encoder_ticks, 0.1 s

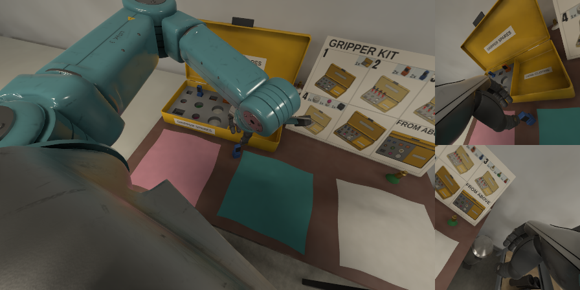R joints 105 62 -89 83 -97 60 -165, 619 -391 182, 0 0 -100, 99 13 0, 40, tips 15 19 124, 21 74 125, 4 74 125. L joints 105 37 -102 133 71 -114 152, 406 208 107, -1 0 -100, -52 -85 0, 30, tips 15 -24 124, 21 -69 126, 4 -69 125. Torso joints 253. Base. Head 43 54. Camera 144 50 477, 43 40 -81, 68 -73 0
3246,2751,1038,2989,939,2735,175,40,15,19,124,21,74,125,4,74,125,3247,2474,887,3563,2855,750,3776,30,15,-24,124,21,-69,126,4,-69,125,253,0,0,2048,2537,2666

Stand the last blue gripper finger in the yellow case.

3246,2751,1038,2989,939,2735,175,40,15,19,124,21,75,125,4,74,125,3248,2472,876,3562,2849,758,3779,30,15,-25,124,21,-69,126,4,-69,126,253,0,0,2048,2536,2666
